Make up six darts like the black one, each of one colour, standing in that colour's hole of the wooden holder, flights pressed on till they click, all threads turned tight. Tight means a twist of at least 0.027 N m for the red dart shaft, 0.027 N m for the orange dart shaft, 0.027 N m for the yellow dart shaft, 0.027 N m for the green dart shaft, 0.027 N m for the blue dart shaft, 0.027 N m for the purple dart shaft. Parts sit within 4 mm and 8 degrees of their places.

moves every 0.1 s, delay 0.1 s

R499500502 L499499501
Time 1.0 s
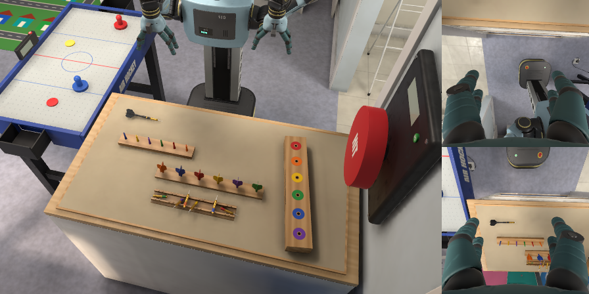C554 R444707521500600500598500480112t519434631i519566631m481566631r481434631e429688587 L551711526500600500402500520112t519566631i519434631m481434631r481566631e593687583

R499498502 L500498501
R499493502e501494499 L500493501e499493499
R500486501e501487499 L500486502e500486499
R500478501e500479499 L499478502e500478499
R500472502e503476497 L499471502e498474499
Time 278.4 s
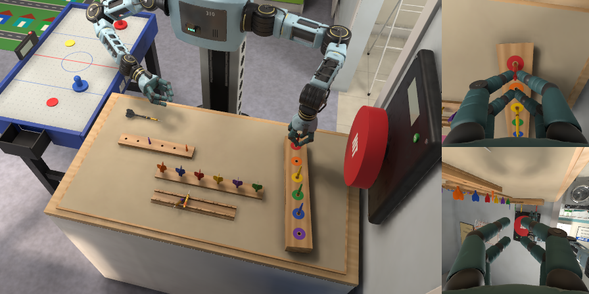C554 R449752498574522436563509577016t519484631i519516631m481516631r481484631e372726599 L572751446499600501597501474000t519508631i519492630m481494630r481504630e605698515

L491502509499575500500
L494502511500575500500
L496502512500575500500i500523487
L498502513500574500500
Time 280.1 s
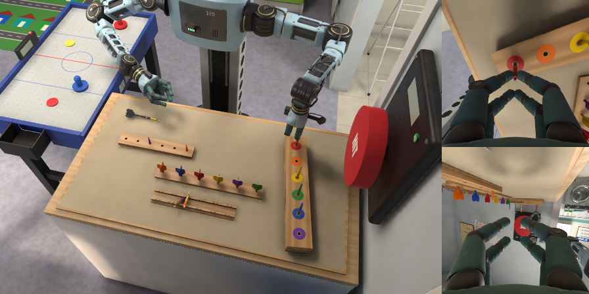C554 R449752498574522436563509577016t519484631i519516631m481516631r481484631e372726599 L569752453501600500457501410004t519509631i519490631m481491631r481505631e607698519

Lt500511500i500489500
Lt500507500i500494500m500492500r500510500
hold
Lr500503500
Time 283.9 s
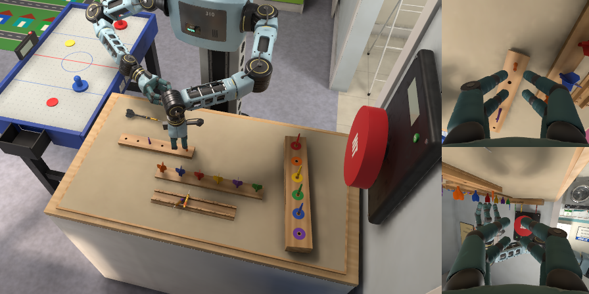C554 R449752498574522436563509577016t519484631i519516631m481516631r481484631e372726599 L465760450500600505506505400023t519520631i519481631m481481631r481520631e534705481

hold
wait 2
L502499500
hold
L502499500
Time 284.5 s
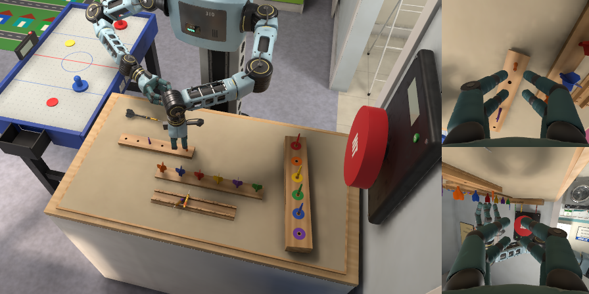C554 R449752498574522436563509577016t519484631i519516631m481516631r481484631e372726599 L465760450500600505506505400023t519520631i519481631m481481631r481520631e534705481

hold
hold
L502503501498500500500
L502507502497500499500
L502513503496500499500
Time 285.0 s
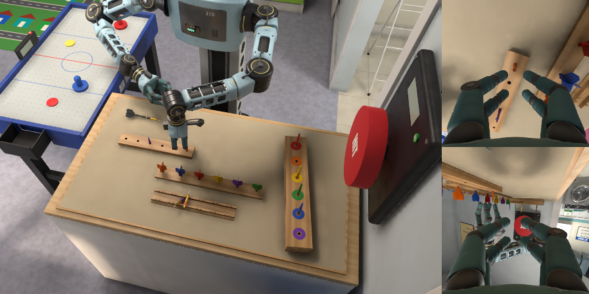C554 R449752498574522436563509577016t519484631i519516631m481516631r481484631e372726599 L465760450500600504507504400023t519520631i519481631m481481631r481520631e535705480

L502517503496501499500
L501516503
L501513502
L501507501499500500500
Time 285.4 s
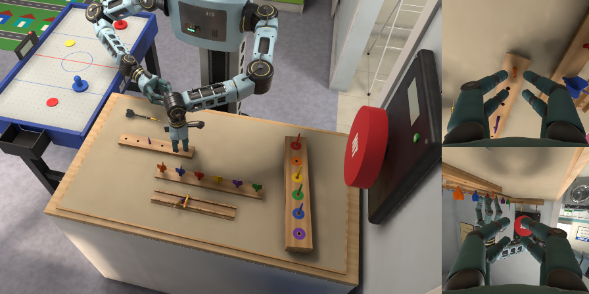C554 R449752498574522436563509577016t519484631i519516631m481516631r481484631e372726599 L465766451501600500506500400023t519520631i519481631m481481631r481520631e535707481

hold
hold
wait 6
L501500502t500496500i500504500m500504500r500495500
L500500502
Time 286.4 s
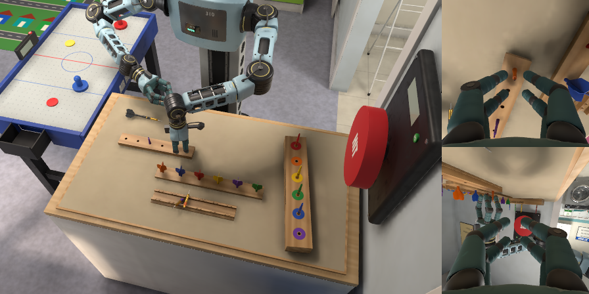C554 R449752498574522436563509577016t519484631i519516631m481516631r481484631e372726599 L465767451501600500506500400023t519520631i519481631m481481631r481520631e535708481

Lt500496500i500504500m500504500
Lt500496500i500504500m500504500r500495500
Lt500496500i500504500m500504500r500495500
L501499501t500496500i500504500m500504500
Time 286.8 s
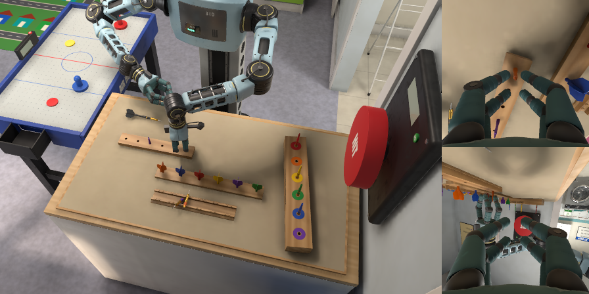C554 R449752498574522436563509577016t519484631i519516631m481516631r481484631e372726599 L465767451501600500506499400014t519515631i519485631m481485631r481515631e535708481

Lt500496500i500504500m500504500r500495500
Lt500496500i500504500m500504500r500495500
Lt500496500i500504500m500504500r500495500
Lt500496500i500504500m500504500r500495500
